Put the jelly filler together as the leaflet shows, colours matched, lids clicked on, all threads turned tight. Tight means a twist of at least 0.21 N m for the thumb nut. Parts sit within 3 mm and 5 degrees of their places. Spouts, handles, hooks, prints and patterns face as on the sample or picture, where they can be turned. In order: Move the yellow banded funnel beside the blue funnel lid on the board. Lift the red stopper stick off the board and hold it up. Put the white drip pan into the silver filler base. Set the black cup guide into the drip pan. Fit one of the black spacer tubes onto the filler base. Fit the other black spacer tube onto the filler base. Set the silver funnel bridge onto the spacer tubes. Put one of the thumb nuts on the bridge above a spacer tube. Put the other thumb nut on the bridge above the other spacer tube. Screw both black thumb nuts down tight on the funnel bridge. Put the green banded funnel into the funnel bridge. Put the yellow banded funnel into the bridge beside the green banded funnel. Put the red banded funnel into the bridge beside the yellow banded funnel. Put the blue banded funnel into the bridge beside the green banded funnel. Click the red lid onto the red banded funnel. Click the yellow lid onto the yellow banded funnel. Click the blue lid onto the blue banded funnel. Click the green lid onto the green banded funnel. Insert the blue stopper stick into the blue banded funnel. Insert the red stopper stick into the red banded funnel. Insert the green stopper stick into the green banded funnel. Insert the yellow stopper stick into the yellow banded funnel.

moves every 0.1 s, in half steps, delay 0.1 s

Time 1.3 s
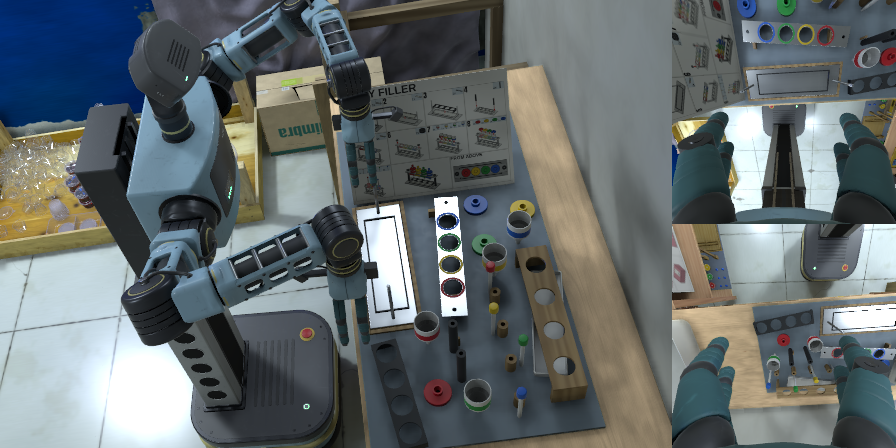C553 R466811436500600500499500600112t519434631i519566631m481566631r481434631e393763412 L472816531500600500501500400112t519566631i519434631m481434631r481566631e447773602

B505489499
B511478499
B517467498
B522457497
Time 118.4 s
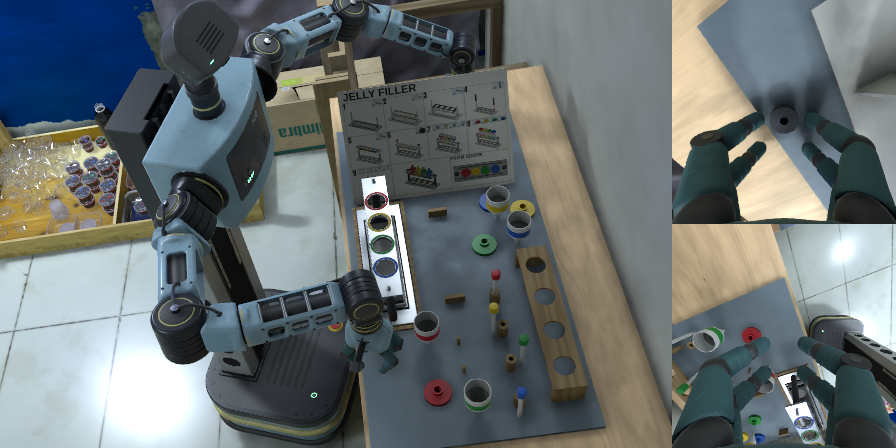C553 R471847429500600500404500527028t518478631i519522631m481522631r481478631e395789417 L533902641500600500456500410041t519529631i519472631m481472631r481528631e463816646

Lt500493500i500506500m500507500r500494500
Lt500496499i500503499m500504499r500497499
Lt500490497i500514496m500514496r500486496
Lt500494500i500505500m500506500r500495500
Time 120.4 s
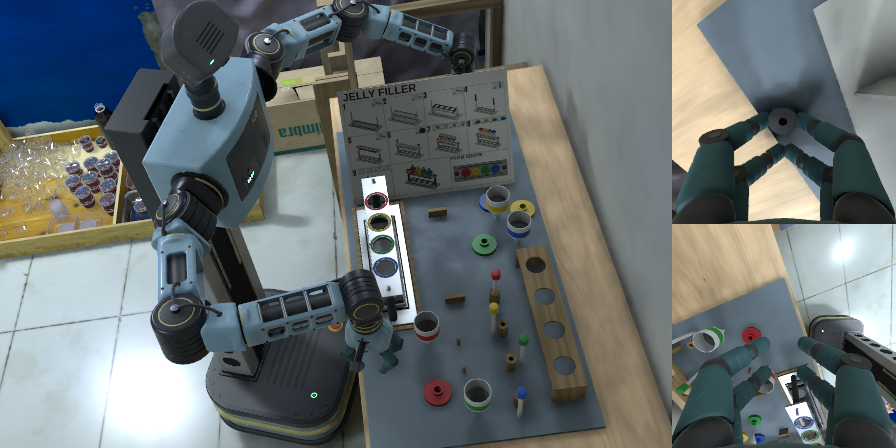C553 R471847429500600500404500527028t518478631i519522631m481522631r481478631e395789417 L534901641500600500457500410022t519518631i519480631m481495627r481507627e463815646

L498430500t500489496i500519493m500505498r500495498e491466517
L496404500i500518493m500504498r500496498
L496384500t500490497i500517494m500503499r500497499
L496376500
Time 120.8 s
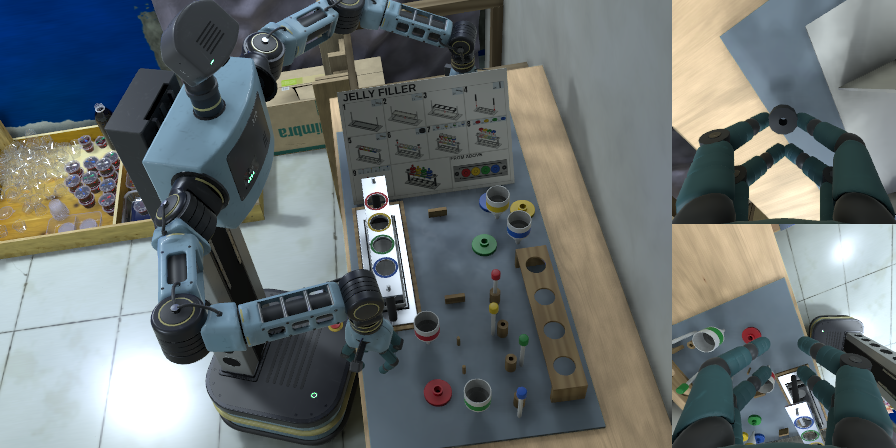C553 R471847429500600500404500527028t518478631i519522631m481522631r481478631e395789417 L534888641500600500457500410023t519518631i519480631m481495627r481507627e461809650

L498374500
R498498500 L498374500i500516495m500503499r500498499
L498374500t500491497m500502499
L498372500i500515495
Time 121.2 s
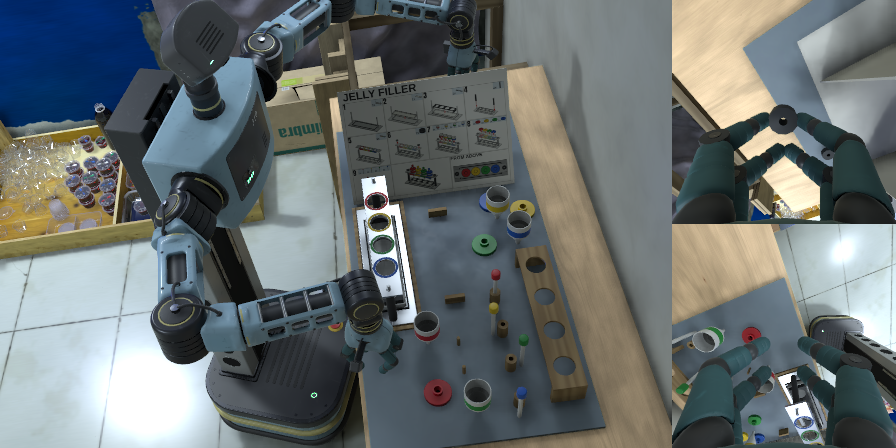C553 R471847429500600500404500527028t518478631i519522631m481522631r481478631e395789417 L534866641500600500457500410023t519518631i519480631m481494627r481508628e458804653

L498372500r500499499
L496372500m500501499
L496372500
L494374494500502500500
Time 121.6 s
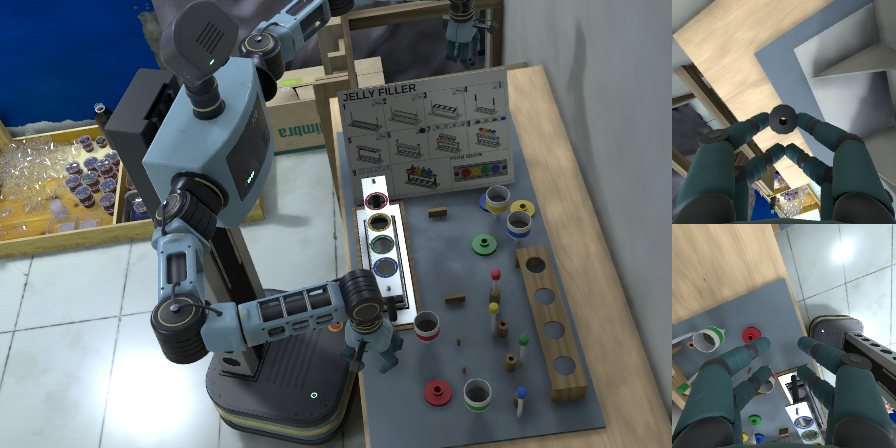C553 R471846429500600500404500527028t518478631i519522631m481522631r481478631e395789417 L533846641500600500457500410023t519518631i519480631m481494627r481508627e458800653

L490380475500506500500t500490497i500517494m500503499r500497499
L479390450500512500500
L467420418500520500500
L457452391500528502500
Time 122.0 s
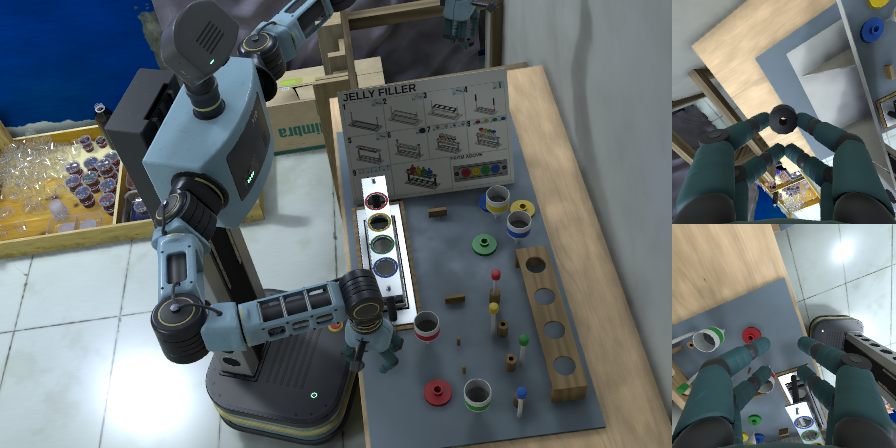C553 R471846429500600499404500527028t518478631i519522631m481522631r481478631e395789417 L531831635501600499452500412023t519518631i519480631m481494627r481508627e459797652

L451482370500532502500e504492494
L445500362500536502500
L444512356500536502500
L442516356500536502500t500491497i500516495m500502499r500498499
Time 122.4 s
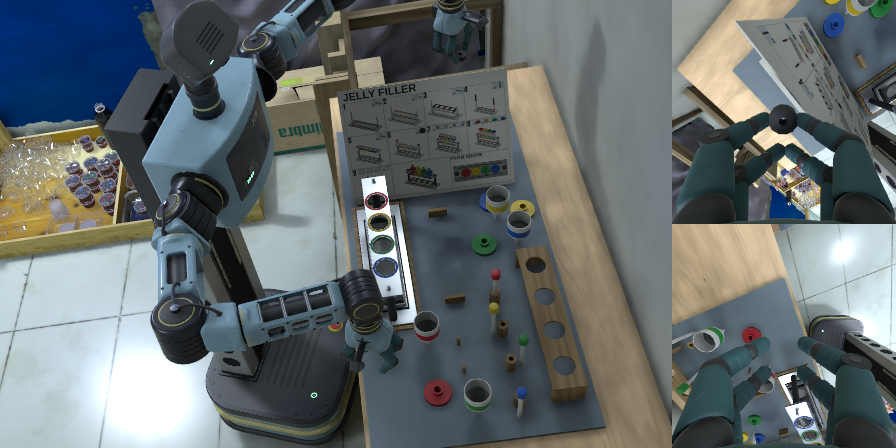C553 R471846429500600500404500527028t518478631i519522631m481522631r481478631e395788417 L524829614501600500437501422023t519518631i519480631m481494627r481508627e460796651

L442518354498536502500
L444518354498536502500
L444518354498536502500
L444518354498536502500
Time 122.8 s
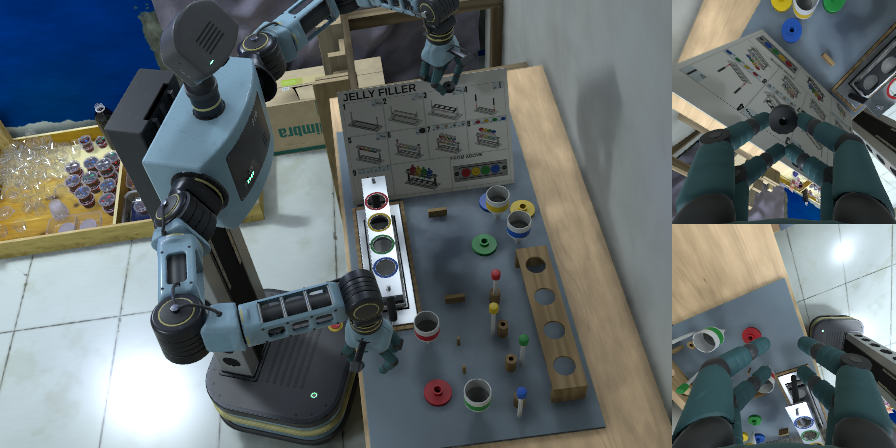C553 R471847429500600500404500527028t518478631i519522631m481522631r481478631e395788417 L516832591500600501423501436023t519519631i519480631m481494627r481508627e466796646

L442516354498536500500e550498439
L442518354498536502500e553492427
L442518354498538502500
L442518356498538502500
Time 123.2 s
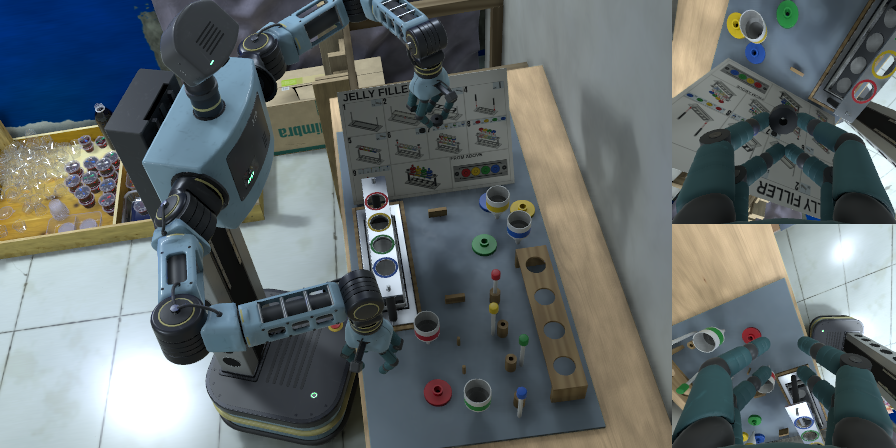C553 R471847429500600500404500527028t518478631i519522631m481522631r481478631e395789417 L507835566500600501411500454023t519519631i519480631m481494627r481508627e474795635

L442516356498536500500
L442518354496536500500
L444518354498536500500
L444518354498536502500
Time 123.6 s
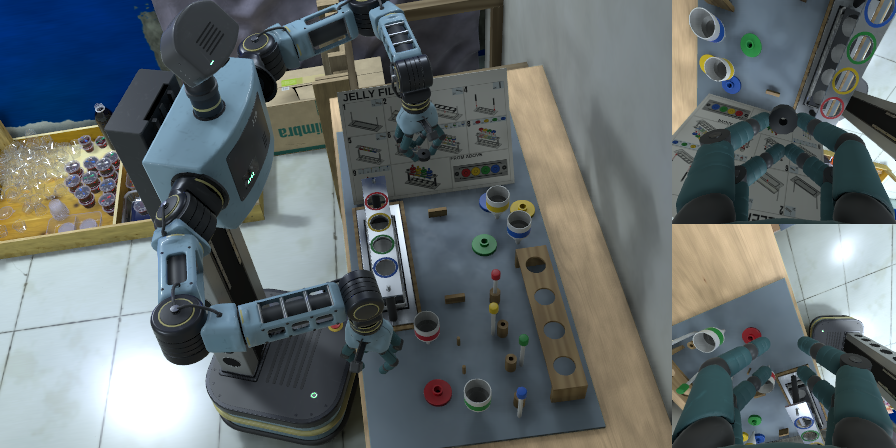C553 R471847428500600500404500527028t518478631i519522631m481522631r481478631e395789417 L499837543500600501404501472023t519518631i519480631m481494627r481508627e482795619

L442518354498536502500
L442516356496536502500
L442518356496538500500
L442518356498536500500
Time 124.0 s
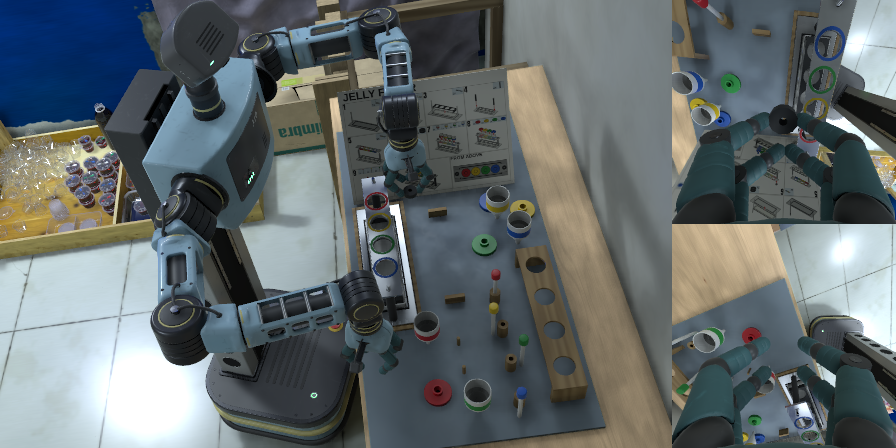C553 R471847428500600500404500527028t518478631i519522631m481522631r481478631e395789417 L491839523500600501401500489023t519518631i519480631m481494627r481508627e485795598

L442518356498536500500
L441518358498536500500
L445520366496534500500
L450524378496532500500
